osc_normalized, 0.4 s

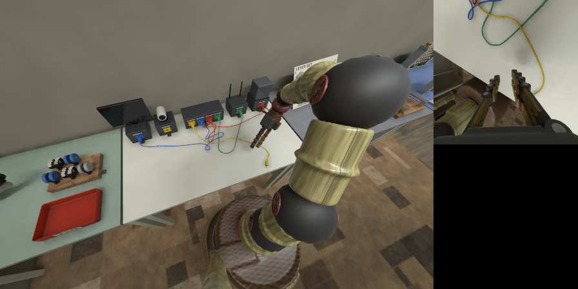R 413 -121 100, -22 39 -90, 42 -79 -45, 30. Base. Camera 44 174 749, 53 -12 -84, -22 -98 0

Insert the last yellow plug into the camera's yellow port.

[-0.269, -0.318, -0.052, 0.121, 0.024, -0.770, 0.55, 0.000, 0.000, 0.000]
